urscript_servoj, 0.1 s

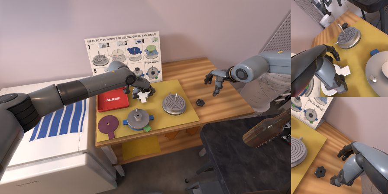R joints 95 93 -121 96 -90 23 -155, 568 -376 137, 0 0 -100, 100 0 0, 64, tips 17 7 124, 27 87 125, 6 87 125, -13 40 66. L joints 63 35 -72 84 82 -46 -17, 604 -36 64, 0 1 -100, -29 96 1, 27, tips 18 -16 107, 27 -76 109, 6 -43 75, -13 -40 67. Torso joints 726. Base. Head -5 50. Camera 127 -7 627, 64 -6 -77, -9 -100 0
servoj([1.6621, 1.6175, -2.1191, 1.6755, -1.5670, 0.4081, -2.7062]) # right
rq_move(86) # right
set_thumb([0.017, 0.007, 0.124]) # right
set_index([0.027, 0.087, 0.125]) # right
set_middle([0.006, 0.087, 0.125]) # right
set_ring([-0.013, 0.040, 0.066]) # right
servoj([1.1008, 0.6026, -1.2497, 1.4577, 1.4271, -0.7968, -0.3051]) # left
rq_move(184) # left
set_thumb([0.018, -0.016, 0.107]) # left
set_index([0.027, -0.076, 0.109]) # left
set_middle([0.006, -0.043, 0.075]) # left
set_ring([-0.013, -0.040, 0.067]) # left
set_torso([0.726])
set_base([0.000, 0.000, 0.0000])
set_head([-0.0879, 0.8729])

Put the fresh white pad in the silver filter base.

servoj([1.6604, 1.6157, -2.1198, 1.6745, -1.5684, 0.4059, -2.7042]) # right
rq_move(85) # right
set_index([0.027, 0.088, 0.124]) # right
servoj([1.0992, 0.5793, -1.2808, 1.4141, 1.4445, -0.7631, -0.3357]) # left
set_middle([0.006, -0.043, 0.074]) # left
set_ring([-0.013, -0.041, 0.066]) # left
set_torso([0.727])
set_base([0.000, 0.000, 0.0003])
set_head([-0.0872, 0.8710])
